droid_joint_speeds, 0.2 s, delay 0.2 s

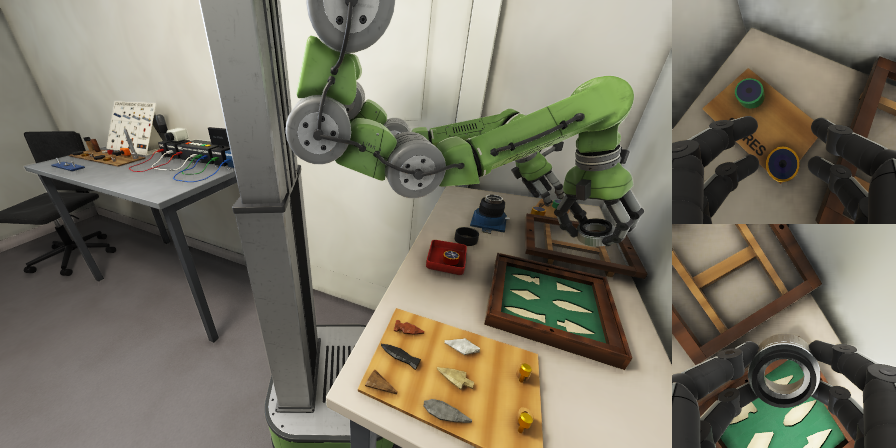R joints -3 -18 71 59 143 113 -157, 567 -175 133, 34 2 -94, 51 -84 17, 39, tips 19 -27 146, 18 28 146, -18 28 146, -18 -27 146. L joints -8 -3 44 61 153 76 -103, 664 132 73, 61 -1 -79, -2 -100 0, 44, tips 18 30 147, 18 -30 147, -18 -30 146, -18 30 146. Torso joints 752. Base. Camera 78 -710 459, -5 87 -49, 100 3 -4

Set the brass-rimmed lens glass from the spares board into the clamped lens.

[0.00, 0.00, 0.00, 0.00, 0.00, 0.00, 0.00, 0.81, 0.000, 0.000, 0.000, 0.000, 0.000, 0.000, 0.000, 0.000, 0.000, 0.000, 0.000, 0.000, 0.01, 0.05, -0.14, -0.08, 0.07, -0.21, 0.08, 0.65, 0.000, 0.000, 0.000, 0.000, 0.000, 0.000, 0.000, 0.000, 0.000, 0.000, 0.000, 0.000, 0.000, 0.000, 0.000, 0.00]
